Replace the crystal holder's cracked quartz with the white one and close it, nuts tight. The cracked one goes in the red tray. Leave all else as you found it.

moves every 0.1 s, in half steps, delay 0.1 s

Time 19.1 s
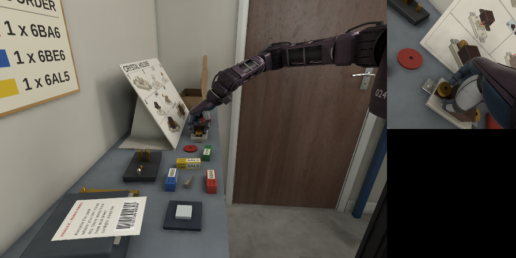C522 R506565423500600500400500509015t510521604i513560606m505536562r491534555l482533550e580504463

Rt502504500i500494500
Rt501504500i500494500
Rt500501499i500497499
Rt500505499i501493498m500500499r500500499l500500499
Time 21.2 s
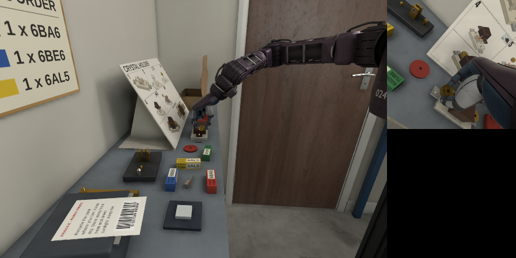C522 R511559413500600500400500508010t512523604i513554606m506538552r492534548l482534544e578503462

R522536459e482516483
R512548481
R505544493
R502536498
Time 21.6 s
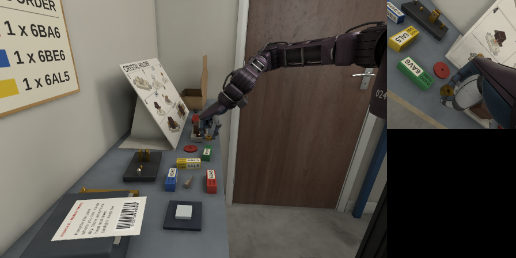C522 R514566406500600500400500508010t512523604i513554606m506538552r492535547l482535543e575507459

R500522498t501506498i501494498
Rt500499500i500499500
Rt500498500i500502500
Rt500496500i500504500
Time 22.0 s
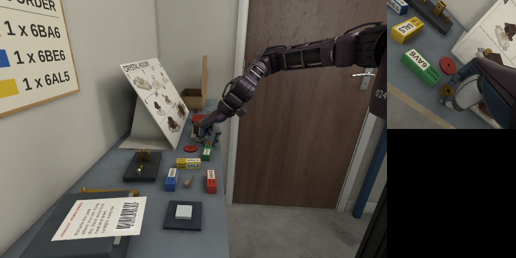C522 R514570406500600500400500508012t512522604i513555606m506538552r492535547l482535543e575508459

Rt500494500i500508500m500499502r500500501l500500501
Ri500506500m500499506r500499505l501498503
Rt501498500m500499507r500499504l500499503
R502496498i500500499m500499506l501498503
